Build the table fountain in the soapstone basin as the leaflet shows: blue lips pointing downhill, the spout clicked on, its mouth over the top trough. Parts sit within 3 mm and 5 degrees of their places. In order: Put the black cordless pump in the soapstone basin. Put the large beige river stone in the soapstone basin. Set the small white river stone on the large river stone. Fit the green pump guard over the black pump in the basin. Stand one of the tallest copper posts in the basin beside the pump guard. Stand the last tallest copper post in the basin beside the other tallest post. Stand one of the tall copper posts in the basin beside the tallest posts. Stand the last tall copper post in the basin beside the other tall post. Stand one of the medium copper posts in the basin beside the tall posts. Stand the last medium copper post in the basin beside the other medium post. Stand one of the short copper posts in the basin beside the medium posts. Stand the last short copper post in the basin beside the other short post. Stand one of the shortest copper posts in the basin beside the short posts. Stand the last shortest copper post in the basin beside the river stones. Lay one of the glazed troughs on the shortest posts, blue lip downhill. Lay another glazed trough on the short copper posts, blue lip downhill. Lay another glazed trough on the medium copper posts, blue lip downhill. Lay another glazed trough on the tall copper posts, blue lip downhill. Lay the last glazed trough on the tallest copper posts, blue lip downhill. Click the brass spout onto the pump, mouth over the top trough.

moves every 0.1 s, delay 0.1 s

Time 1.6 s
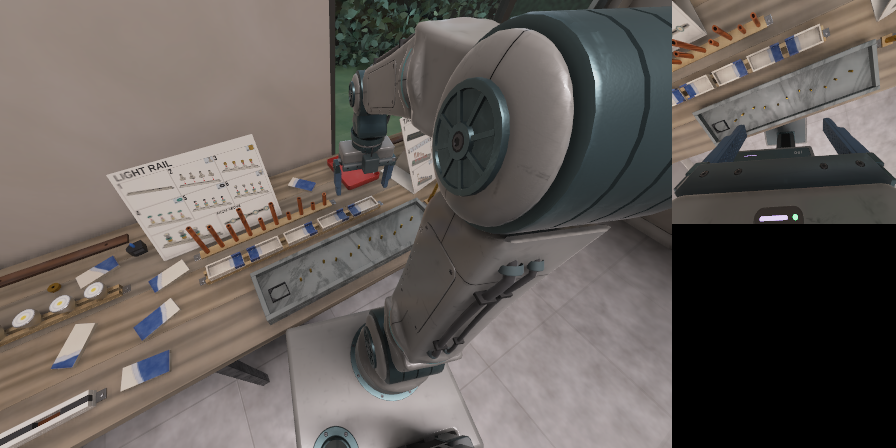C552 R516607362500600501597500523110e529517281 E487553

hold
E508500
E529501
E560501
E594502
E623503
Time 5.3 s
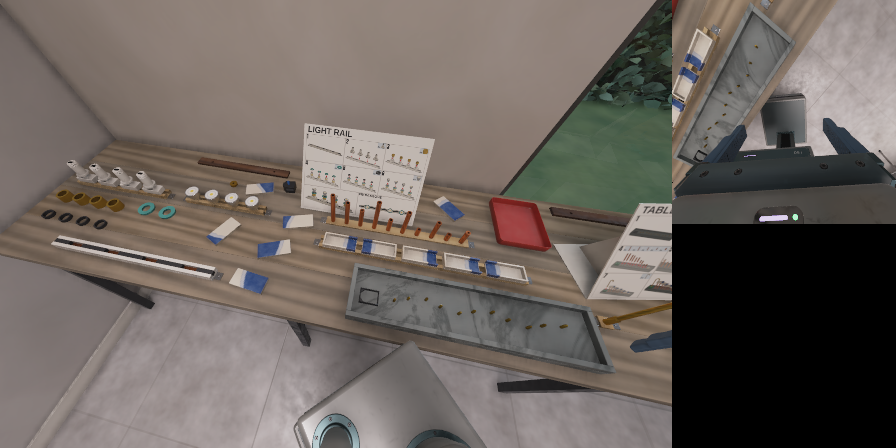C553 R629606256501600501550500413110e555517221 E560554

B490501414
B491501416
B492501418
R500500500 B492501421
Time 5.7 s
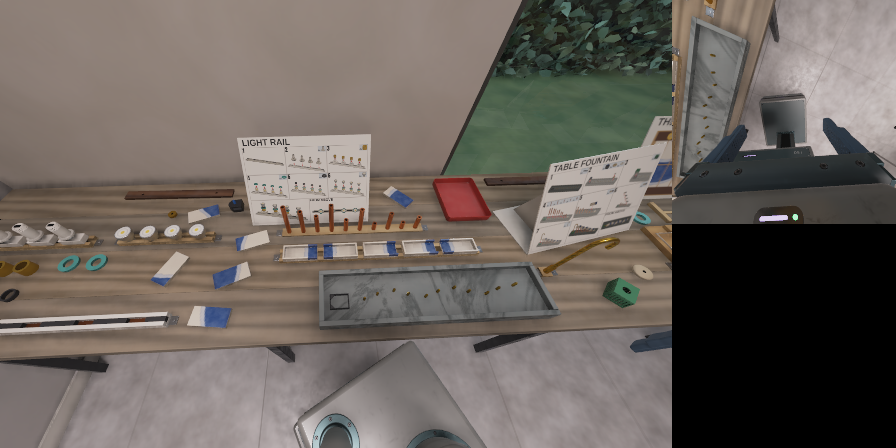C553 R629606256501600501550500413110e555517220 E560554

B492501425
B492501431
B493501437
B494501442
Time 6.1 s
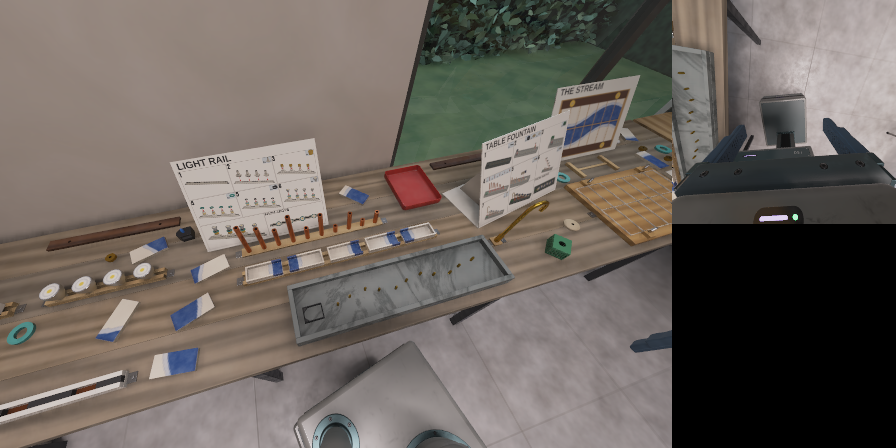C553 R628606256501600501550500413110e555517221 E560554

B495501448
B495500455
B496500464
R499500501 B497500471
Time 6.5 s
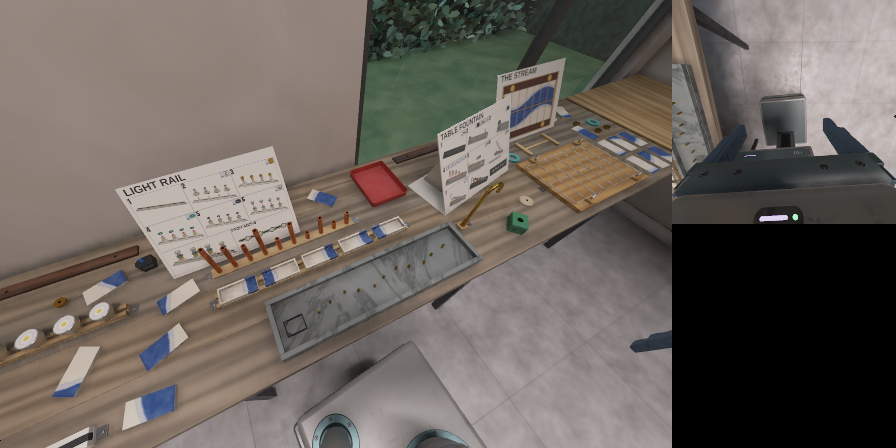C553 R628606256501600501550500413110e554517220 E560554

B498500479
B499500487
hold
hold
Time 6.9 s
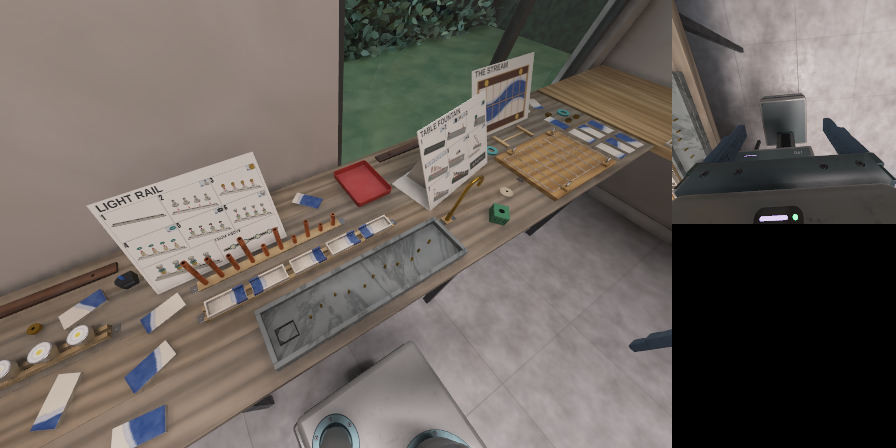C553 R628606256501600501550500413110e555517221 E560554

hold
B498500500
B493500500
B486500500
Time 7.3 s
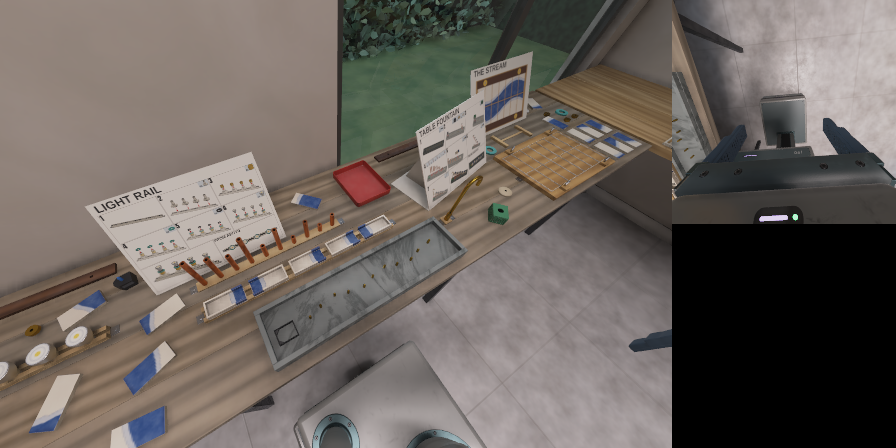C553 R628606256501600501550500413110e554517221 E560554

B478500500
B471500500
B464500501
B458500501
